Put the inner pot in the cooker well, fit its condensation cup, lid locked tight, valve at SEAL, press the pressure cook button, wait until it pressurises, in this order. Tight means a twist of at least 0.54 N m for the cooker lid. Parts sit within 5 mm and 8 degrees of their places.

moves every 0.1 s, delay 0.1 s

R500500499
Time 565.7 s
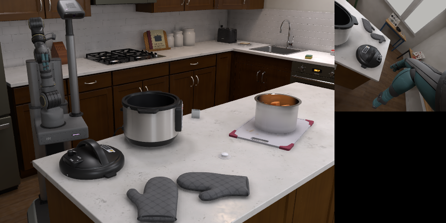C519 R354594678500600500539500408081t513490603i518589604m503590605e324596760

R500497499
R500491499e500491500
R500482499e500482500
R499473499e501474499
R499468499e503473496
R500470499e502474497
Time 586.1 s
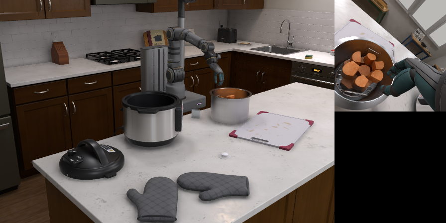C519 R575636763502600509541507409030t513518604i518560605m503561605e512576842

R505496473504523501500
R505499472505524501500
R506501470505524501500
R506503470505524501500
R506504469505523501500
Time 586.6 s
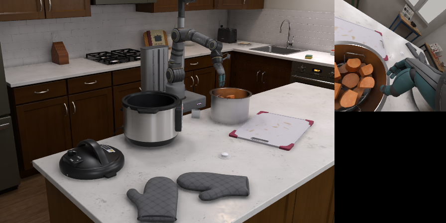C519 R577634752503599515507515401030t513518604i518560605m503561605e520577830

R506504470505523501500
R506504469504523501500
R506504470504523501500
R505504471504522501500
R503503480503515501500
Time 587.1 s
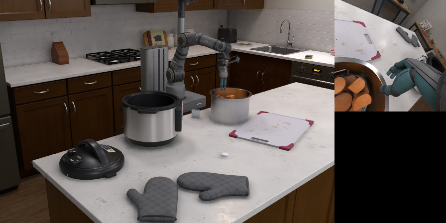C519 R580636739508598520473522406030t513518604i518560605m503561605e530582815

hold
hold
hold
R500500499500500500500
R500500499
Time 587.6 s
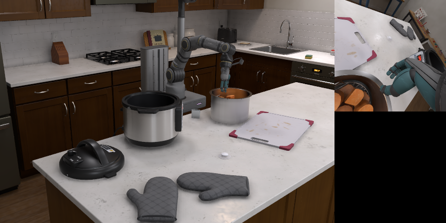C519 R581637734510597522461524411030t513518604i518560605m503561605e535586809

hold
R499503500500501500500
R497519502500503500500
R496536504501506500500
R496545504
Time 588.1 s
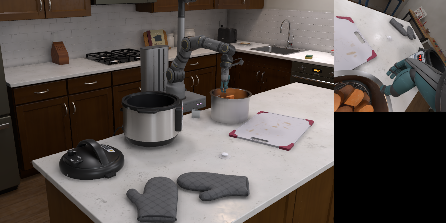C519 R581638734510597522459524412030t513518604i518560605m503561605e535586809

R498543503
R499538502
R500534501
R500528501
R501523501
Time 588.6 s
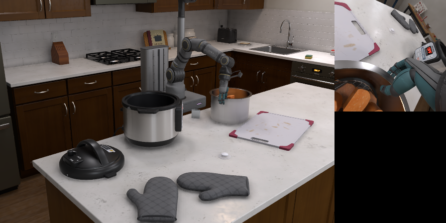C519 R580656736511597522456525414030t513518604i518560605m503561605e536587808

R501520502
R501518502
R500513501
hold
hold
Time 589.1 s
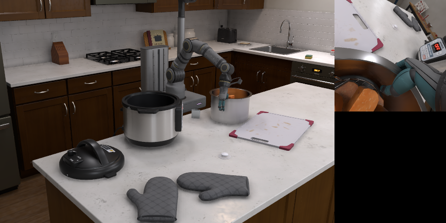C519 R581665736511597522456525414030t513518604i518560605m503561605e537588807

hold
Rt500499500i500496500m501496500
hold
hold
Ri500496500m500496500
Ri500496500m500496500
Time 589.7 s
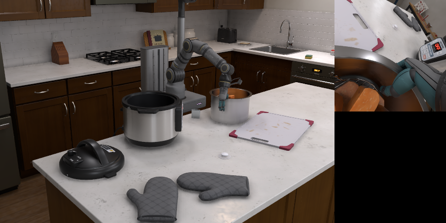C519 R581665737511597522456524414028t513517604i518557605m504557605e537588807

hold
Ri500496500m500496500
Ri500496500m500496500
Ri500496500m500496500
Ri500496500m500496500
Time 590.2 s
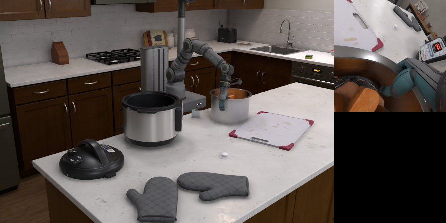C519 R581665737511597522456524414023t513516604i518551605m504552605e537588807

Ri500496500m500496500
Ri500496500m500496500
Ri500496500m500496500
Ri500495500m500496500
Rm500496500
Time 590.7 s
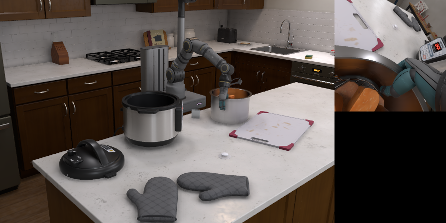C519 R581665736511597522456524414017t513516604i518546605m504546605e537588807

Rt501509499i500497498m500499499
hold
hold
Rt500504500i500498499m500501500
Rt499501500
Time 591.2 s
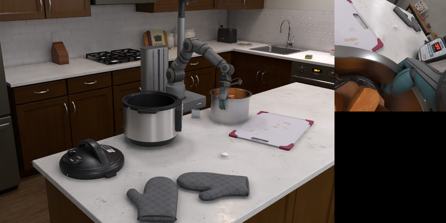C519 R581665737511597521456524414008t514523603i518543604m504544604e537588807

Rt499501500
Ri499497499
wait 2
R499497499501500498500
R499492499502500496500
R498488498502500495500
R499486499503500494500t500504500i500495499m500497500
R499486499t501506499
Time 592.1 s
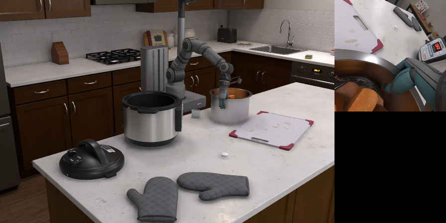C519 R581663736514597522457526414007t513524604i517542604m504544604e536588808

R500485500503500496500t501506499i500496499
R500485500t501507498i500493498m500497499
R500484500503500498500t500507498m500496499
R500483500503500498500t500508498i499491497
R500482500503500498500t500509498i498489496m500495499
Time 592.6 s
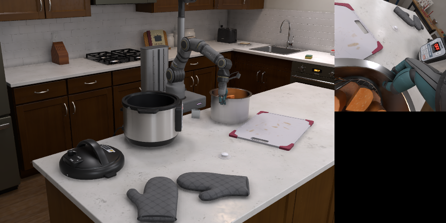C519 R581657736519595526458531415001t513528603i518541605m504541604e534586808

R500480500t501511497i498488495m500494498
R500477500t501512496i499487494
R499472500t501514495
R498471498t501517494
R497477498t502520493i499486494m501498499
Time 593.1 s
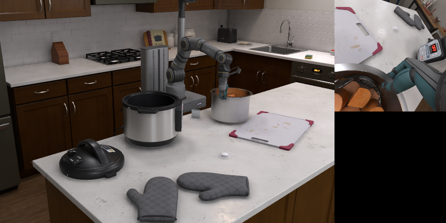C519 R581650737520594529459535416001t513525604i517541605m503538604e533586809

hold
R498488498500500500500t502522492i499485493m501497498
Rt501523491i498484492
Rt501524490
R497494498t502525490i498484492m500496498
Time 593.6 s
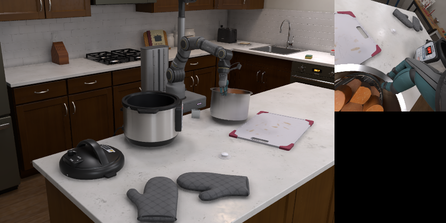C519 R581645737520594529459534416002t513525605i518540605m504538604e533586809

R497495498t502526489i498484492
R496499495498500501500
R495502493497500503500t502528488i498482491m501494497
R494505491496500504500t502529487i497481490
R494506491495500504500
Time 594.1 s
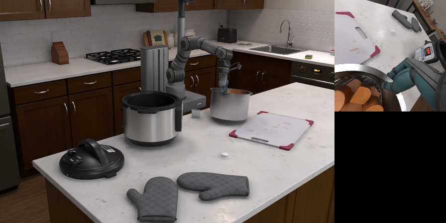C519 R580645735518595527458532415001t513525604i518540605m503538604e533586809

R494507491495500505500t502530486i497479489
R494508491495500505500t503531485i497479488
R495508492496500504500t503532484i496478487
R495508493496500503500
R496506496t503532484i496476486m500495497
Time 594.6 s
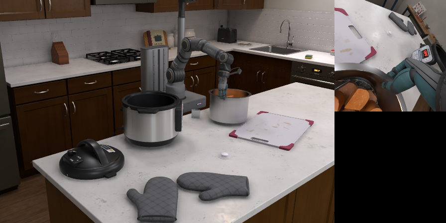C519 R578650731511597521456524414000t513527604i518541605m504537604e535587808

R498505498t503533483i496475485m501494496
R499502500t503533482i496473484
Rt504534481i496473483
hold
Rt504535480i496471482m502493496
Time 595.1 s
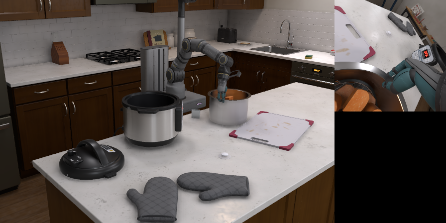C519 R577653730510598519455522413000t513527604i518542605m503537604e535588807

Rt504536479m502492495
R500501501t503530486i497478487m502494496
Rt501510497i499491497m500498499
Rt500499500i500499500m499500500
Rt500499500i500501500m500502500
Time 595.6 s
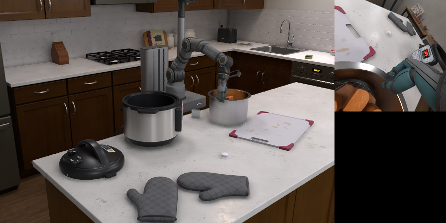C519 R577653730510598519455522413000t513527604i518542605m503537603e535588807

Rt500499499i499500499m500503500
Rt500499499i500502499m500503500
Rt500496500i500508500m499508501
Rt499491500i500516497m499516501
Rt499492501i500518497m500516501
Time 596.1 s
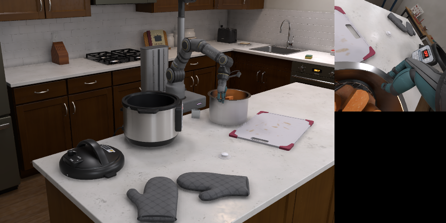C519 R577653730510598518455521413008t513523604i518546607m502541604e535588808

Rt500497501i500510499
Rt500502501i500502501m501505501
Rt500505500i500497501
hold
Rm501501500
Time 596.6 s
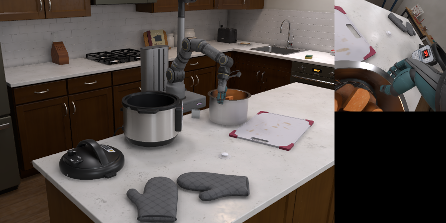C519 R577653730510598518455521413027t513519605i518559605m503557605e535587808

R500500500
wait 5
R499500500
hold
hold
hold
R500507500498500502500
